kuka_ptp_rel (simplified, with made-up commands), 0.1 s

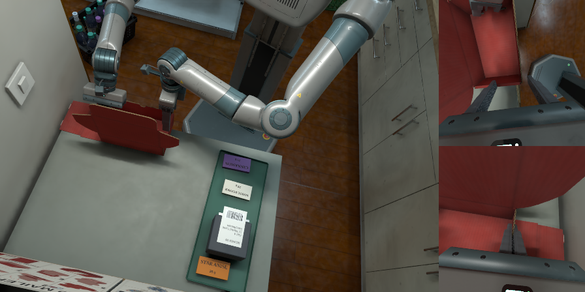R joints 19 40 -32 99 38 -63 10, 631 -302 869, 48 19 -86, 36 -93 0, 2. L joints 60 -1 -89 92 55 -94 23, 479 -129 935, 9 3 -100, -93 -35 -9, 87. Torso joints 891. Base. Camera 960 189 1909, -44 -10 -89, -51 85 15

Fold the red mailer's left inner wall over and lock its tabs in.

R: PTP_REL {A1 0.02, A2 0.10, A3 0.06, A4 0.54, A5 -0.07, A6 -0.38, A7 0.29}
R: GRIP(0.0)
L: PTP_REL {A1 0.28, A2 -0.34, A3 0.26, A4 -0.03, A5 0.23, A6 -0.37, A7 0.15}
L: GRIP(87.2)
SET_base({forward 0.2, left -0.3, turn_left -0.04})
